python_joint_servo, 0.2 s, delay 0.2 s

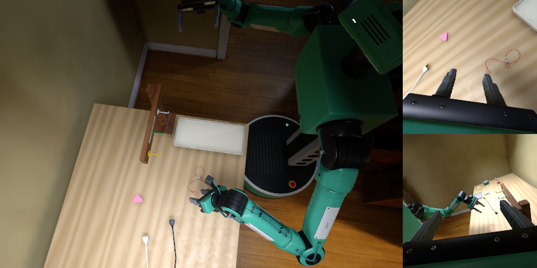R joints 52 34 -11 108 -62 75 -16, 536 -151 524, 0 100 -7, 98 -2 -21, 110. L joints 5 47 4 128 50 -85 -30, 524 366 182, 58 -17 -80, -71 -58 -40, 50. Torso joints 653. Camera 514 467 1222, 0 -32 -95, -100 -2 0
right.servo_j([0.900, 0.589, -0.193, 1.882, -1.076, 1.305, -0.287])
right.gripper.move(0.110)
left.servo_j([0.082, 0.820, 0.065, 2.242, 0.866, -1.483, -0.516])
left.gripper.move(0.050)
torso.move(0.653)

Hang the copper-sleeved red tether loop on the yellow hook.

left.servo_j([-0.004, 0.571, 0.041, 2.105, 0.723, -1.337, -0.284])
